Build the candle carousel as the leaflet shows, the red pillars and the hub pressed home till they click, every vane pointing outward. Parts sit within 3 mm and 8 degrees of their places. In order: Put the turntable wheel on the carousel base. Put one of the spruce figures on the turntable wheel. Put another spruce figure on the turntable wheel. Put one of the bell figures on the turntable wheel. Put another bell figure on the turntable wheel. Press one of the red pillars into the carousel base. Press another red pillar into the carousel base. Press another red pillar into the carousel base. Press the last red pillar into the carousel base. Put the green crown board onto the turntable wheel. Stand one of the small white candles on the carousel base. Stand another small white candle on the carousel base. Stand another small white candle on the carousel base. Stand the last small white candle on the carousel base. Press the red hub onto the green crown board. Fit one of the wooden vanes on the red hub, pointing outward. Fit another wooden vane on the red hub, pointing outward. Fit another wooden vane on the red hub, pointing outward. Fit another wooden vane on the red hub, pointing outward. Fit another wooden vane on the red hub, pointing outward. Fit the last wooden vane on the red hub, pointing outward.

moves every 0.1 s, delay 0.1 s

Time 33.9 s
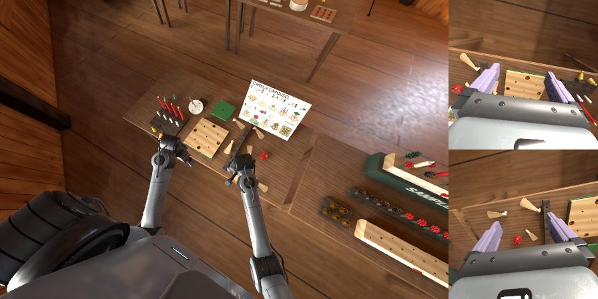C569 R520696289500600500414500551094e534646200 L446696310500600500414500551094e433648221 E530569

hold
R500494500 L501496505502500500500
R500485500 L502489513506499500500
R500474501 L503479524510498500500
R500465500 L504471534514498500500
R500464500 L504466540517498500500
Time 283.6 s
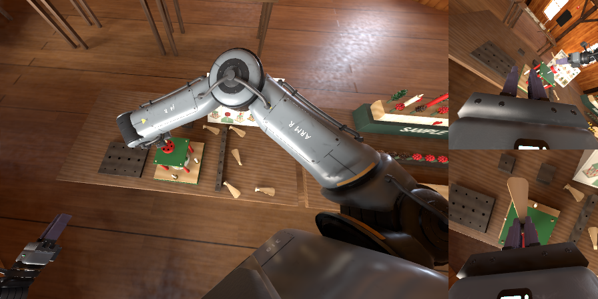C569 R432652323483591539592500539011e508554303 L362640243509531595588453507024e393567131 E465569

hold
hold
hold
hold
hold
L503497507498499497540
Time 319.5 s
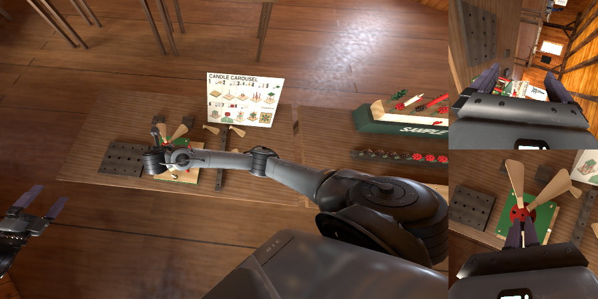C569 R437655311479582553593500537021e536631287 L344640263509531595503405531093e394599146 E465569

hold
hold
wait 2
R500490500
R502481500
R509482500501500499500
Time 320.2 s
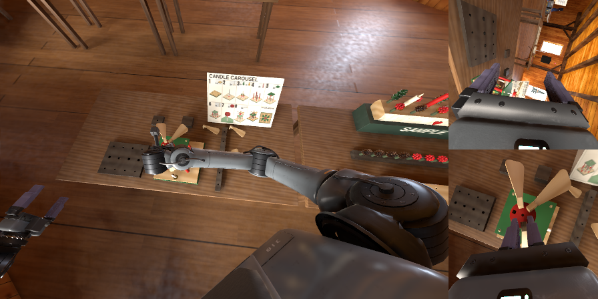C569 R437652311479582553593500537019e535631286 L344640263509531595503405531093e394599146 E465569

R518491499502500498500
R530505498503499496500
R539517498503499495500
R545524498504499494500
R547525497505499494500
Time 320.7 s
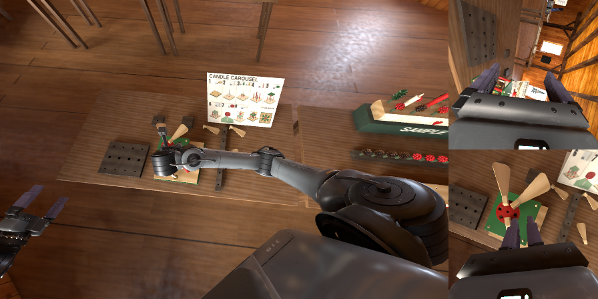C569 R452653310484581556592492538019e549635288 L344640263509531595503405531093e394599146 E465569

R547525497505499494500
R547525498504499494500
R547526498504499494500
R547525497504499494500e538489515
R548525497504500494500e536486516
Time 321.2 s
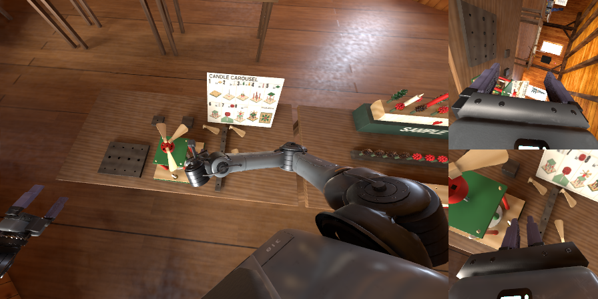C569 R478667308491577563590478539019e572632295 L344640263509531595503405531093e394599146 E465569

R547525498505500494500e532484515
R547525498505499494500
R547525498504499494500
R546526498504499494500
R544528497504499494500
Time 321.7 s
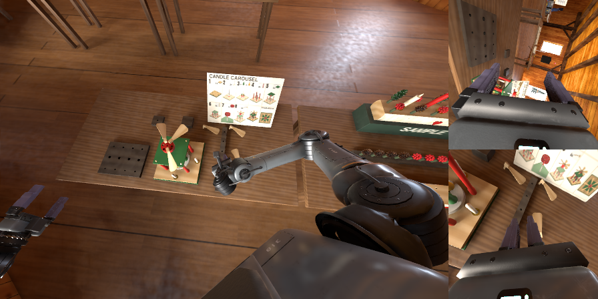C569 R504681307498571570586465538019e587622304 L344640263509531595503405531093e394599146 E465569

R537534497504499494500
R529539498504499494500
R518536499504500495500
R509530500503500497500
R504520500501500498500
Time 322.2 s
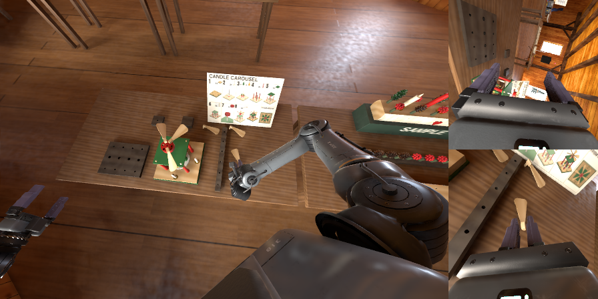C569 R521700306503565576581454536019e581620307 L344640263509531595503405531093e394599146 E465569

R501511500
R500505499
hold
hold
hold
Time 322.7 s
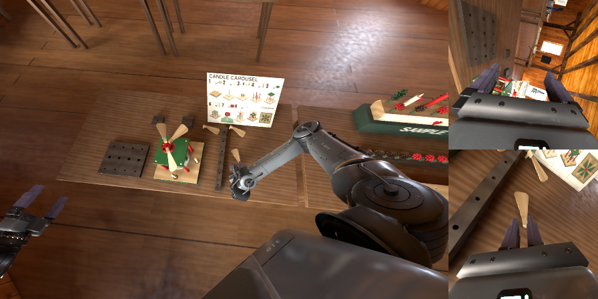C569 R521704306504565576581453536019e579621307 L344640263509531595503405531093e394599146 E465569

hold
R500504507501499499500
R499509514501499498500
R500512516501499498500
R502513512
R502510507
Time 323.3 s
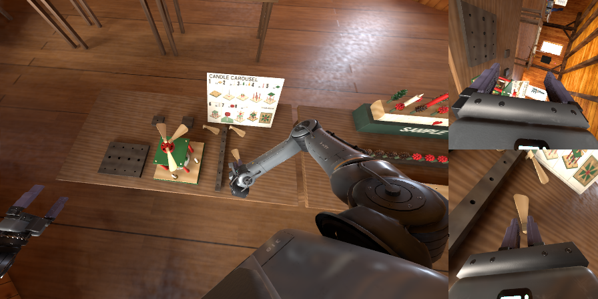C569 R521709311505564577579450536019e576619309 L344640263509531595503405531093e394599146 E465569

R502506504
hold
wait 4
R500500500500500500481
hold
hold
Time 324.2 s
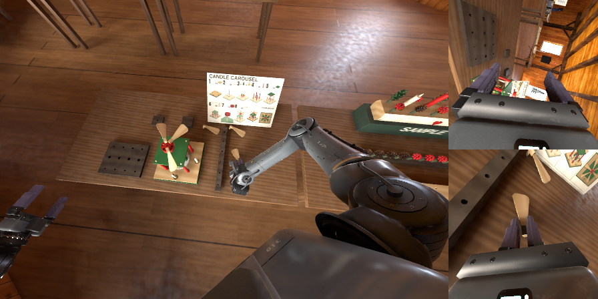C569 R522711313505564577579450536019e575619309 L344640263509531595503405531093e394599146 E465569

hold
hold
hold
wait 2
R500490500
R497479500500499500500
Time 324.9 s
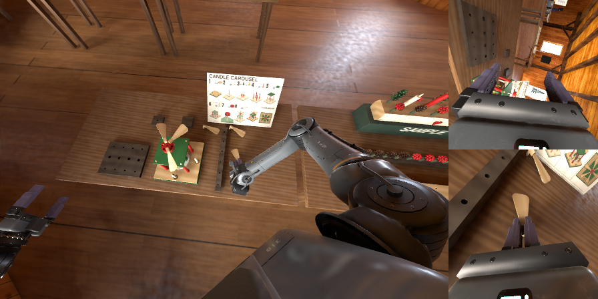C569 R522709312505564577579451536011e576619309 L344640263509531595503405531093e394599146 E465569

R488469500500494503500
R477463499500490506500
R467461500500488506500
R463462499499487506500
R461463497498487507500
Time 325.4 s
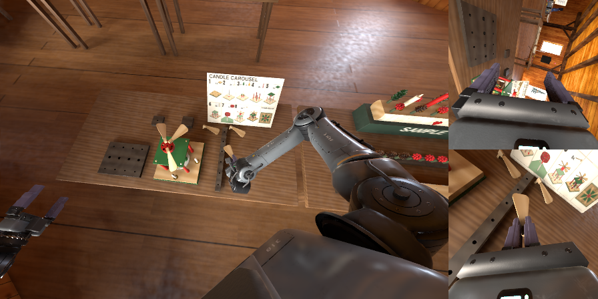C569 R506687312482564575574459553011e575608317 L344640263509531595503405531093e394599146 E465569

R460463498498487507500
R460463498498487507500
R460463497497487507500
R461463496497487506500
R461462497497487506500e488464510
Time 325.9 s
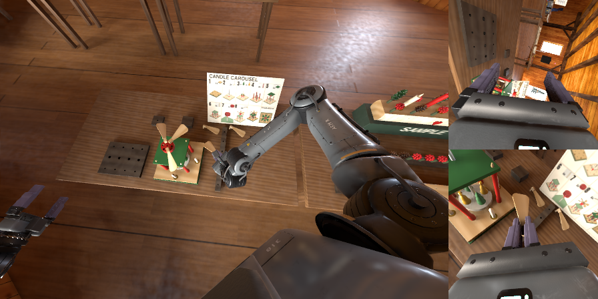C569 R486669311458563565565470570011e567592324 L344640263509531595503405531093e394599146 E465569

R461462497496487506500e489459511
R461462496496487506500e486457509
R460462495496487506500e487457506
R461464496495487505500e494464504
R459466496495487505500e495472503
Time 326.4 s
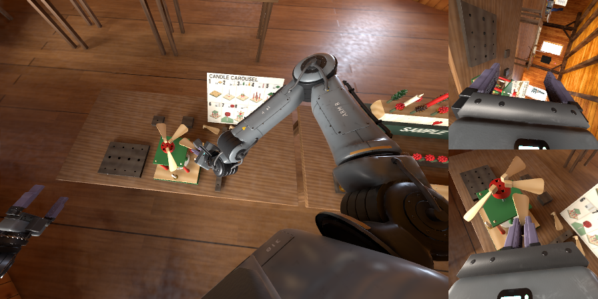C569 R465648309438562548548482586011e561571329 L344640263509531595503405531093e394599146 E465569

R455470497495487505500e493480501
R451479498495487505500e489488499
R449489499494487505500e484494498
R449500499494487505500
R452509500494487504500
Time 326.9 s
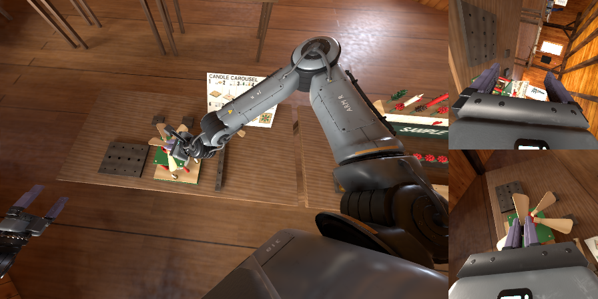C569 R435640308422559521524496597011e553565328 L344640263509531595503405531093e394599146 E465569

R461513501495489504500
R472513502497492503500
R484512501498496501500
R491508501
hold
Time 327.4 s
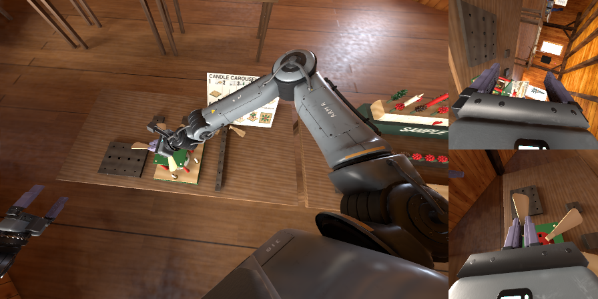C569 R424645308419558511514501599011e545571326 L344640263509531595503405531093e394599146 E465569

hold
hold
R500501500
hold
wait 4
R502503507
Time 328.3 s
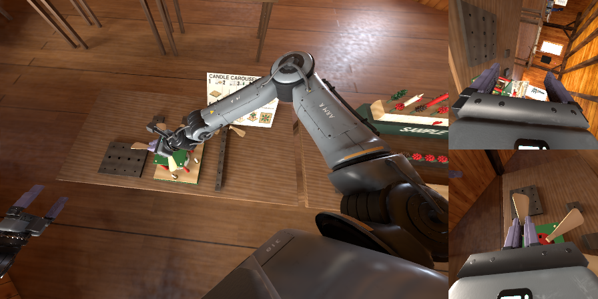C569 R423645309419558511514501599011e545571326 L344640263509531595503405531093e394599146 E465569

R503506514
R503508518500499501500
R503508516
R503507512
R501504506
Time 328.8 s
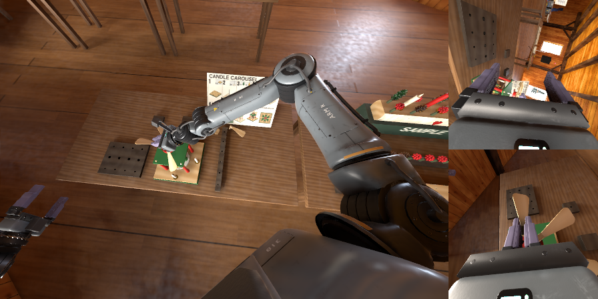C569 R425649316419557510513501599011e547573326 L344640263509531595503405531093e394599146 E465569

R500503502
R500503500
hold
R500501500
hold
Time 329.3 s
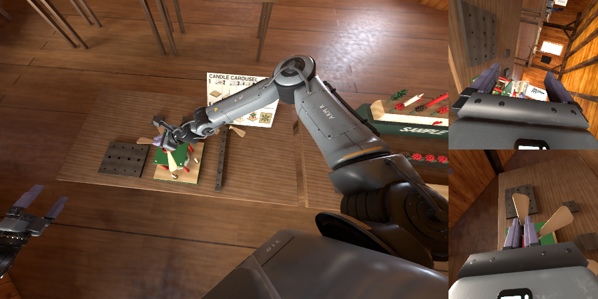C569 R425650317419557510513501599011e547574326 L344640263509531595503405531093e394599146 E465569

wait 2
R500501500501501500500
R500502500
R500502499500500500500
R500503500
R500503501
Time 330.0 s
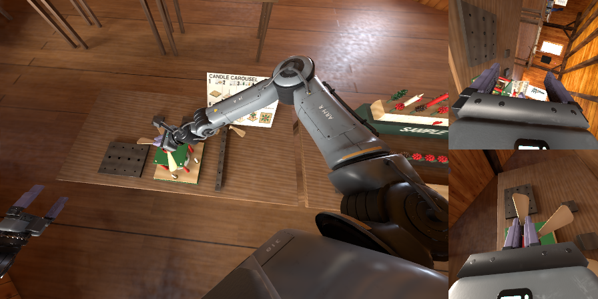C569 R425651317419557511514501599011e547575326 L344640263509531595503405531093e394599146 E465569

R500503500
hold
R500500500
hold
R500500500
R500503500500499500500
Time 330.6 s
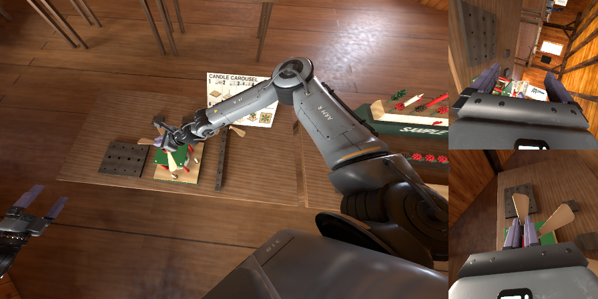C569 R425652317419557511514501599011e547575326 L344640263509531595503405531093e394599146 E465569

R500506499500498500500
R500506499
R500505500
hold
hold
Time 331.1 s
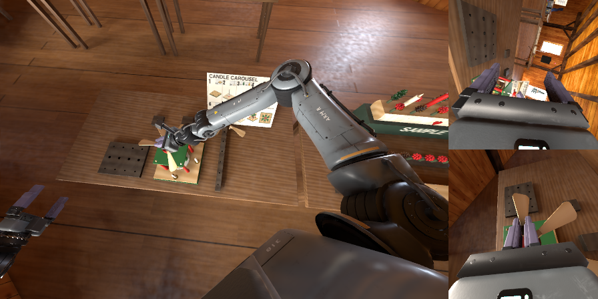C569 R425654316418557510512500599011e547577325 L344640263509531595503405531093e394599146 E465569

hold
R500500500500500500510
R500500500500500500506
hold
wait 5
R500491500
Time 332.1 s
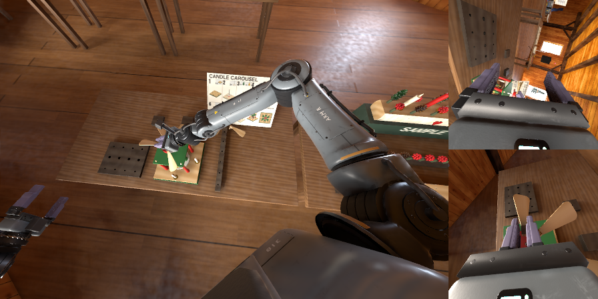C569 R425654317418557510512500599017e547577325 L344640263509531595503405531093e394599146 E465569

R501481499
R507473500e511480505
R514470498e517478506
R518475498e519482505
R518483498e519488504
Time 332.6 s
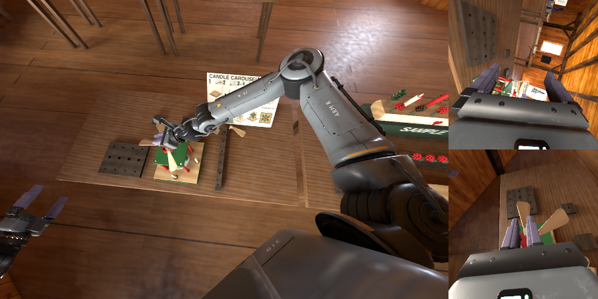C569 R429642316418557510512500599017e553568328 L344640263509531595503405531093e394599146 E465569

R513491499e513491503
R507495499e508496502
Re502498500
hold
hold
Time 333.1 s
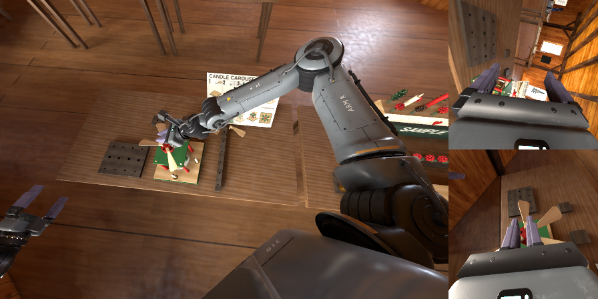C569 R434638315418557510512500599017e557565328 L344640263509531595503405531093e394599146 E465569

R500500500
hold
B501502496
B501504488
B501506480
B502509472
